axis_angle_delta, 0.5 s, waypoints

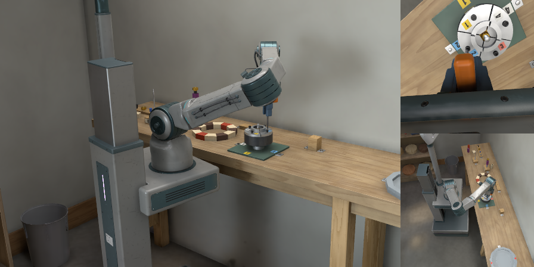R 428 -93 158, -1 1 -100, 32 95 1, 17. Base. Camera -892 -1448 720, 57 76 -32, 79 -61 -4

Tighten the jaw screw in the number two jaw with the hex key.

position: 0.0 0.2 -0.5; gripper: 0.0
